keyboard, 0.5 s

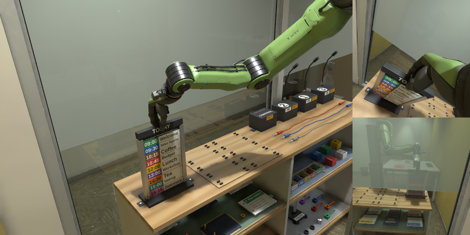R -86 430 905, -4 100 5, -56 -6 83, 14, tips 15 32 124, 24 60 126, 7 61 125, -10 40 57. Base. Camera 698, -3 41 91, 100 7 0

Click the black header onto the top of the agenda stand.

> f1 x14
